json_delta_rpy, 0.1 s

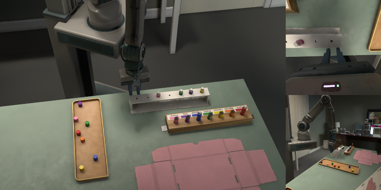R 297 -250 51, 0 0 -100, -83 -56 0, 20. Base. Camera 659 -1086 1091, -24 61 -76, 93 37 0

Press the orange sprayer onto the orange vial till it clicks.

{"arm": {"position": {"x": 0.0, "y": -0.5, "z": -7.3}, "rotation": {"roll": 0.0, "pitch": 0.0, "yaw": -0.2}}}
